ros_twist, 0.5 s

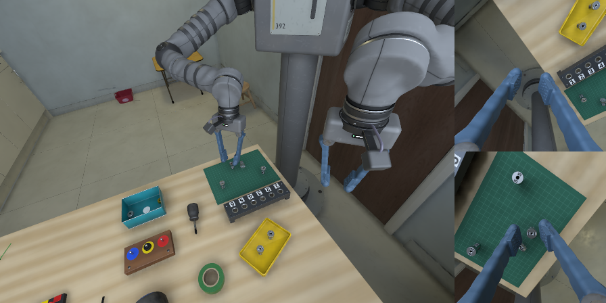R 505 -63 60, 21 2 -98, 9 -100 0, 27. L 571 261 197, 0 0 -100, 13 -99 0, 27. Camera 899 240 564, -57 -45 -69, -52 85 -12

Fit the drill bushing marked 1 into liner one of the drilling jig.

right_twist: {linear: {x: 0.002, y: 0.000, z: -0.048}, angular: {x: 0.00, y: 0.00, z: 0.00}}
right_gripper: {position: 0.027}
left_twist: {linear: {x: 0.000, y: 0.000, z: 0.000}, angular: {x: 0.00, y: 0.00, z: 0.00}}
left_gripper: {position: 0.027}
